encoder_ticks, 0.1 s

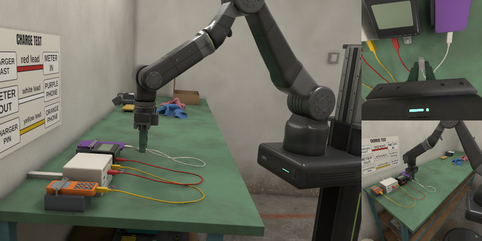R joints -1 51 73 0 55 21, 635 -56 69, 0 -1 -100, -34 -94 1, 16. Torso joints 491. Base. Camera 849 893 368, -32 -92 -21, -95 32 6
2037,2633,2880,2043,2679,2287,16,491,0,0,2048

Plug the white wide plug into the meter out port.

2031,2678,2812,2049,2702,2281,0,491,0,0,2048
